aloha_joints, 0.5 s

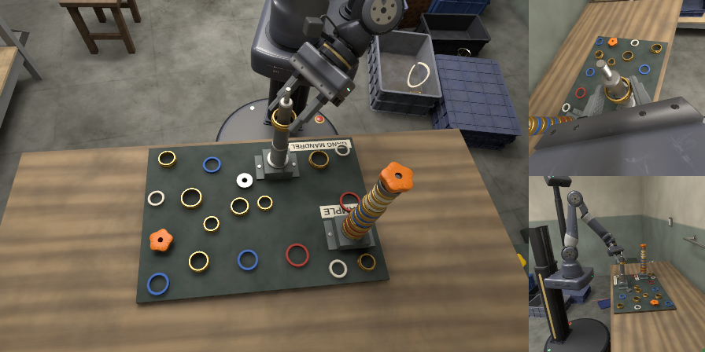R joints -28 19 121 -74 50 -53, 438 19 204, 57 -52 -63, -67 -74 0, 47. Torso joints 510. Base. Camera 820 31 674, -47 -5 -88, -18 98 4
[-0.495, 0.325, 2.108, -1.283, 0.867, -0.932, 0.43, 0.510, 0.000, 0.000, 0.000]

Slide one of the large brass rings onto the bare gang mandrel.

[-0.494, 0.557, 2.144, -1.527, 0.817, -0.579, 0.33, 0.510, 0.000, 0.000, 0.000]
